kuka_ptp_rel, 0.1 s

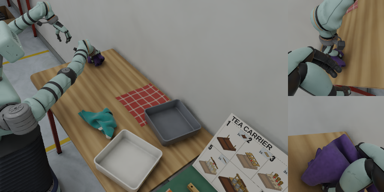R joints 114 0 -71 25 82 -64 52, 710 162 833, 6 2 -100, 93 35 7, 20, tips 13 19 104, 18 50 104, 3 53 104. L joints 71 75 -14 100 131 -107 26, 560 275 972, 0 0 -100, -65 76 0, 28, tips 13 -19 104, 18 -60 105, 4 -59 105. Torso joints 100. Base. Camera 50 -988 1784, 51 52 -68, 77 -63 10

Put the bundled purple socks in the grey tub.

R: PTP_REL {A1 0.00, A2 -0.03, A3 0.00, A4 -0.06, A5 0.01, A6 0.02, A7 -0.04}
R: GRIP(1.5)
R: SET_thumb({thumb_x 0.3, thumb_y 1.4, thumb_z 0.3})
R: SET_index({index_x 0.2, index_y -1.6, index_z 0.5})
R: SET_middle({middle_x 0.0, middle_y -2.5, middle_z 0.3})
